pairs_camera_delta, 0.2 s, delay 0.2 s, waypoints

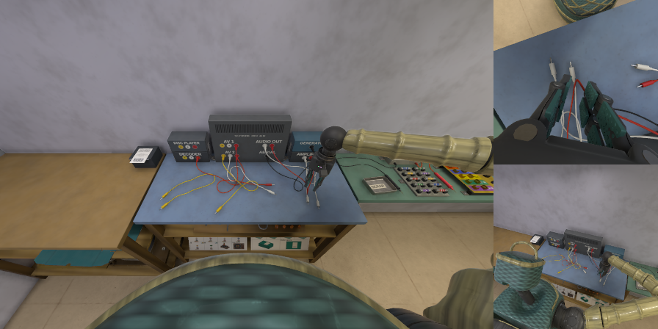R 291 83 728, -6 75 66, -82 -41 40, 26. Base. Head 0 46. Camera 683, 0 -70 -72

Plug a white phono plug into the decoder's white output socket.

position x=+30 y=+47 z=+2 rotation rx=+0.2 ry=-18.8 rz=-19.6 | base forward=+0 left=+0 turn_left=+0.0 | head pan=-0.4 tilt=-0.1
